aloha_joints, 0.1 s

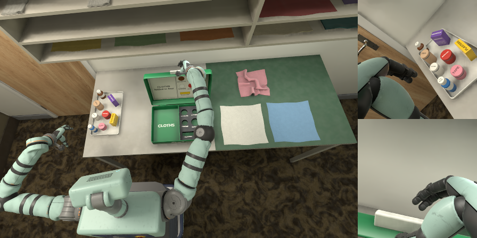R joints 115 55 -102 43 148 -45 34, 776 -252 332, 23 56 -80, 97 -21 13, 48, tips 13 9 104, 18 69 106, 3 70 105. L joints 7 95 31 126 114 -95 70, 428 363 265, 0 0 -100, -100 0 0, 81, tips 13 10 103, 18 -89 104, 3 -90 105. Torso joints 182. Base. Camera 95 -298 1209, 39 6 -92, -3 -100 -7
[0.114, 1.660, 0.549, 2.200, 1.994, -1.666, 1.220, 1.00, 0.013, 0.010, 0.103, 0.018, -0.089, 0.104, 0.003, -0.090, 0.105, 2.006, 0.966, -1.788, 0.747, 2.578, -0.792, 0.592, 0.60, 0.013, 0.009, 0.104, 0.018, 0.069, 0.106, 0.003, 0.070, 0.105, 0.182, 0.000, 0.000, 0.000]

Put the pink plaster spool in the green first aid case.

[0.115, 1.661, 0.554, 2.199, 1.998, -1.669, 1.221, 1.00, 0.013, 0.010, 0.103, 0.018, -0.089, 0.104, 0.003, -0.090, 0.105, 1.989, 0.969, -1.689, 0.718, 2.507, -0.856, 0.629, 0.60, 0.013, 0.009, 0.104, 0.018, 0.069, 0.106, 0.003, 0.070, 0.105, 0.181, 0.000, 0.000, 0.000]
